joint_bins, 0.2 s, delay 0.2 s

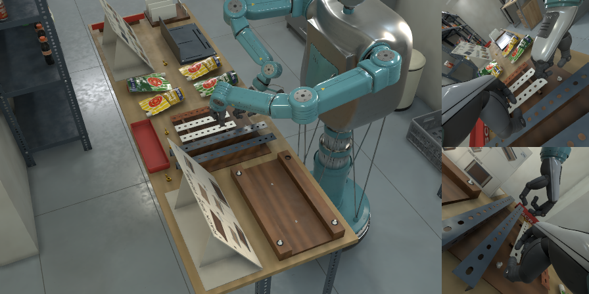R joints 96 21 -123 124 31 -80 121, 412 -70 918, 7 0 -100, 100 1 7, 9, tips 17 29 107, 18 64 108, 6 43 74. L joints 85 7 -89 57 103 -61 -45, 539 -27 968, -1 10 -99, -4 99 10, 4, tips 17 -33 107, 18 -61 108, 6 -43 74. Torso joints 355. Base. Camera 997 1253 2178, -24 -67 -70, -93 37 -3

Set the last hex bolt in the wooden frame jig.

126 128 127 126 126 129 128 17 128 130 128 128 129 129 128 128 128 128 127 128 127 128 128 128 11 128 128 128 128 128 128 128 128 128 128 128 128 128
